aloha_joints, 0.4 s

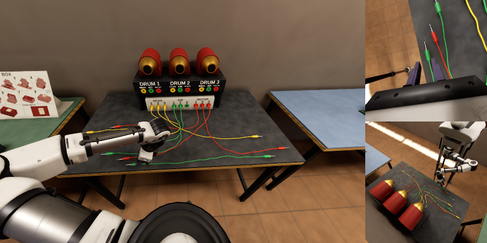R joints -77 105 99 137 -78 -99 -148, 563 169 858, 0 50 -86, 100 -3 -1, 27. Torso joints 587. Base. Head -4 44. Camera 252 -5 1383, 72 -5 -69, -6 -100 0
[-1.345, 1.828, 1.731, 2.397, -1.360, -1.728, -2.577, 0.25, 0.587, 0.000, 0.000, 0.000, -0.063, 0.765]

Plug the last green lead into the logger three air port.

[-1.349, 1.800, 1.817, 2.343, -1.289, -1.681, -2.563, 0.25, 0.585, 0.000, 0.000, 0.000, -0.064, 0.765]
